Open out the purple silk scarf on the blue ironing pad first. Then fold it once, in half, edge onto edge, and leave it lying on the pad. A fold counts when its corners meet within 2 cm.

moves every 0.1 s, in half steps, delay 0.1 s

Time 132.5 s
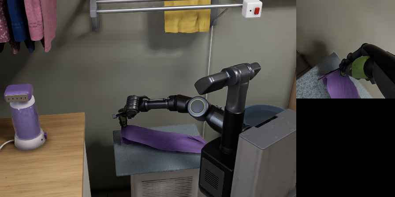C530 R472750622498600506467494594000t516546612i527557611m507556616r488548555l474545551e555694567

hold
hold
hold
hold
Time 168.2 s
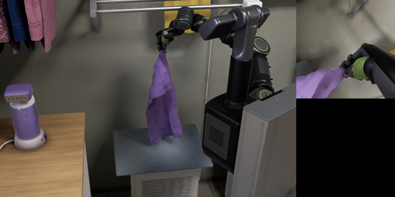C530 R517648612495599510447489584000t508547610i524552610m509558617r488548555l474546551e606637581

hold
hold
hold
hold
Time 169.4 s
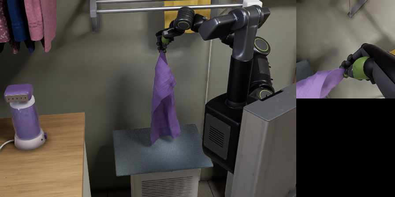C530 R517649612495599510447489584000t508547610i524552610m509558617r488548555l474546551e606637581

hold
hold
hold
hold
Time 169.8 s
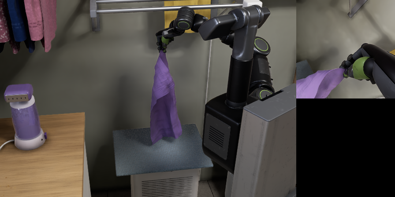C530 R517649612495599510447489584000t508547610i524552610m509558617r488548555l474546551e606637581

hold
hold
hold
hold
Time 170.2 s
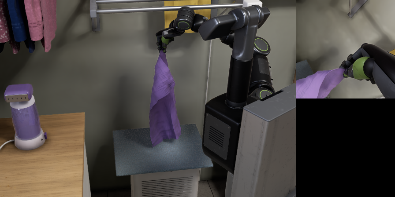C530 R517648612495599510447489584000t508547610i524552610m509558617r488548555l474546551e606637581

hold
hold
hold
hold
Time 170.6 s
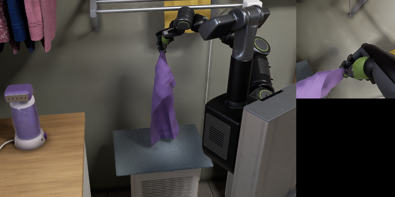C530 R517648612495599510447489584000t508547610i524552610m509558617r488548555l474546551e606637581

hold
hold
hold
hold
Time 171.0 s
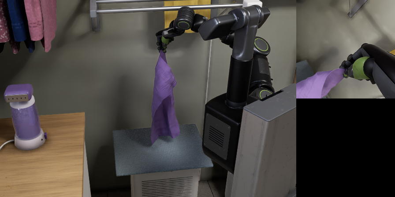C530 R517648612495599510447489584000t508547610i524552610m509558617r488548555l474546551e606637581

hold
hold
hold
hold
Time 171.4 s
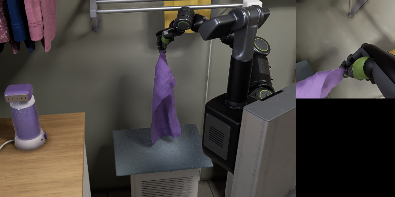C530 R517648612495599510447489584000t508547610i524552610m509558617r488548555l474546551e606637581

hold
hold
hold
hold
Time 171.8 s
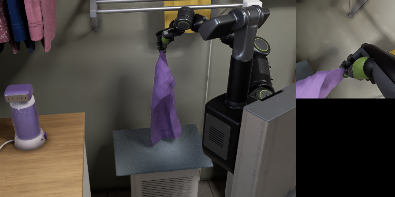C530 R517648612495599510447489584000t508547610i524552610m509558617r488548555l474546551e606637581

hold
hold
hold
hold
hold
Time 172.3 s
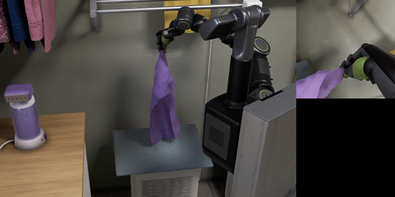C530 R517648612495599510447489584000t508547610i524552610m509558617r488548555l474546551e606637581

hold
hold
hold
hold
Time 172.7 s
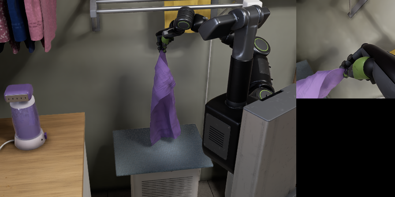C530 R517648612495599510447489584000t508547610i524552610m509558617r488548555l474546551e606637581

hold
hold
hold
hold
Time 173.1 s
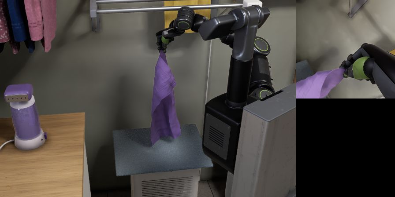C530 R517648612495599510447489584000t508547610i524552610m509558617r488548555l474546551e606637581

hold
hold
R508498494
R517498494
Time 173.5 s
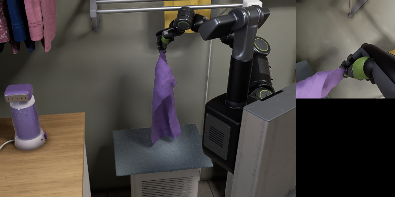C530 R517648612495599510447489584000t508547610i524552610m509558617r488548555l474546551e606637581

R530496493
R536494493500498500500
R544494491
R552494490500498500500
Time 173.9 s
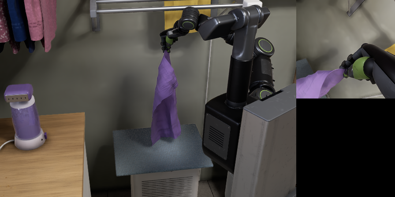C530 R521648611495599510447489584000t508547610i524552610m509558617r488548555l474546551e611638581

R561494490500498500500
R568494489501496502500
R569494489
R571492488500498500500
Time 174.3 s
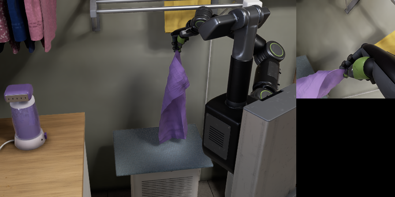C530 R534647610493599510445488583000t508547610i524552610m509558617r488548555l474546551e622642579

R572492490502498499500
R570494490502496499500
R572494490
R571494488
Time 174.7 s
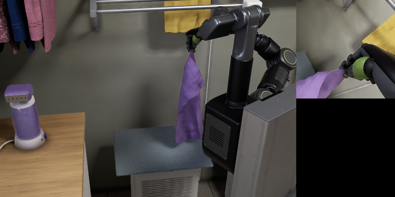C530 R547646608493599511444487581000t508547610i524552610m509558617r488548555l474546551e633647575

R569492489500498500500
R566494490500496500500
R559494491
R558494498498498501500
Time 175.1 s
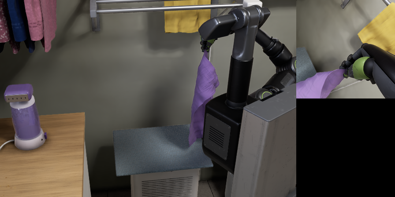C530 R562645606492599512442486580000t508547610i524552610m509558617r488548555l474546551e642654570

R552496499
R554496502
R561494503
R566492505
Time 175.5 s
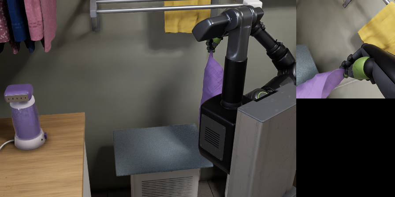C530 R568645604494599511439488578000t508547610i524552610m509558617r488548555l474546551e645658567

R532498503500500504500
hold
R525498513498504505500
hold
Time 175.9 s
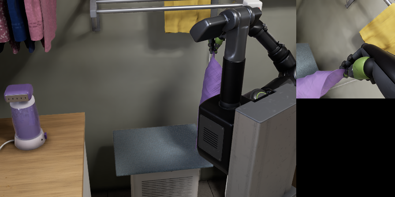C530 R570646601496599512436488576000t508548610i524551610m509558617r488548555l474546551e647660565

R510494526497508508500
R514504511499500503500
hold
R514504511499500503500
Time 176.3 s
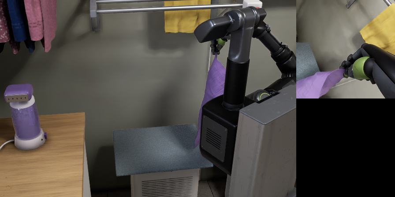C530 R572646600496599512436488576000t508548610i524551610m509558617r488548555l474546551e647660565

R513506509
R510508502
R505508498
R499506494
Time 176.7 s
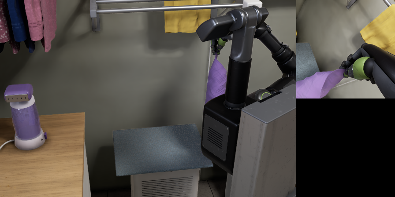C530 R572646600496599513435487575000t508548610i524551610m509558617r488548555l474546551e647659565

hold
hold
hold
hold
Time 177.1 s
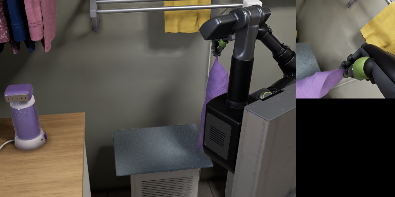C530 R573648600495599512436488576000t508548610i524551610m509558617r488548555l474546551e647659566

R499498498
R500500500
R500500500
hold
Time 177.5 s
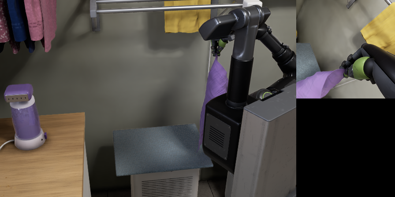C530 R572647599495599512436488576000t508548610i524551610m509558617r488548555l474546551e647659566

hold
hold
hold
hold
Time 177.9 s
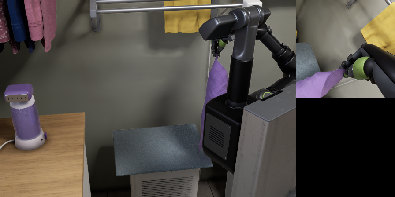C530 R572648600495599512436488576000t508548610i524551610m509558617r488548555l474546551e647659565

hold
hold
hold
hold
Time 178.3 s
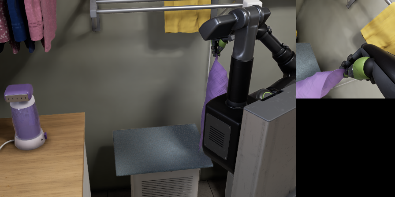C530 R572648600495599512436488576000t508548610i524551610m509558617r488548555l474546551e647659565

hold
hold
hold
hold
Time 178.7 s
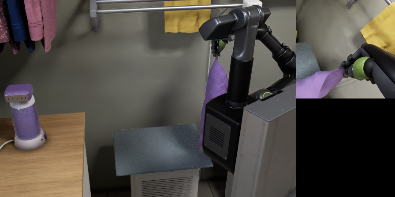C530 R572648600495599512436488576000t508548610i524551610m509558617r488548555l474546551e647659565

hold
hold
hold
hold
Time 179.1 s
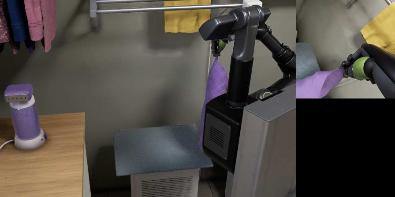C530 R572648600495599512436488576000t508548610i524551610m509558617r488548555l474546551e647659565

hold
hold
hold
hold
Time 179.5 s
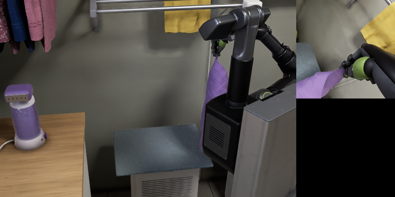C530 R572648600495599512436488576000t508548610i524551610m509558617r488548555l474546551e647659565

hold
hold
hold
hold
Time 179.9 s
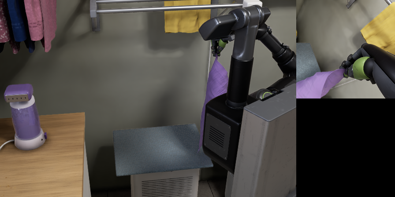C530 R572648600495599512436488576000t508548610i524551610m509558617r488548555l474546551e647659565

hold
hold
hold
hold
R512504488502500504500
